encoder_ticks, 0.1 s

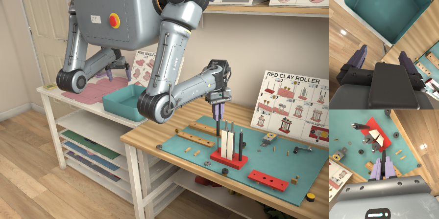R joints -31 -5 3 128 -22 -98 -44, 252 -221 206, 0 0 -100, -87 49 0, 13. L joints -31 -3 14 137 41 -91 -24, 255 382 267, 23 12 -97, 49 -87 2, 94. Torso joints 723. Base. Camera -712 -811 783, 66 61 -43, 65 -76 -7
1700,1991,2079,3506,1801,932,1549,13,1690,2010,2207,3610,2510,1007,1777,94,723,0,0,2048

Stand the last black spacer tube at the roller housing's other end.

1702,2030,2064,3437,1801,1004,1585,0,1690,2009,2207,3610,2510,1007,1777,94,723,0,0,2048
